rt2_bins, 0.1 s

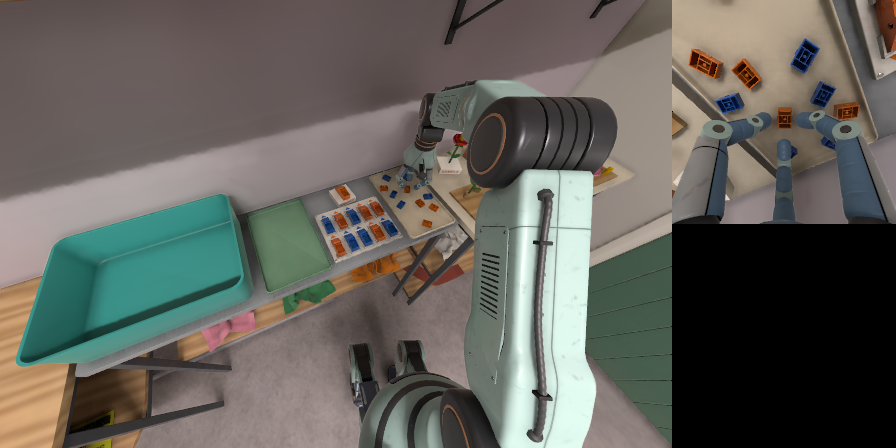R 579 -77 41, 0 0 -100, 69 73 0, 33, tips 0 -25 146, 21 12 147, -21 12 146. Camera 50 206 592, 56 -3 -83, -6 -100 0

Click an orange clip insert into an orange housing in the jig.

0 129 129 125 128 128 128 196 128 128 128 128 128 128 128 128 128
